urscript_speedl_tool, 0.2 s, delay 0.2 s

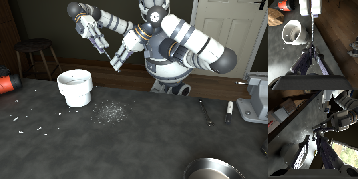R -136 276 755, 56 50 -66, 39 -86 -32, 20. L -68 319 682, -62 78 8, 56 37 75, 5. Camera 460, 0 54 84, 100 0 0

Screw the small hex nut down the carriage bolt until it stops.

speedl(in_tool([-0.007, -0.002, -0.001, -0.03, 0.01, -2.26]), a=5) # right
rq_move(212) # right
speedl(in_tool([0.000, 0.000, 0.000, 0.00, 0.00, 0.00]), a=5) # left
rq_move(255) # left
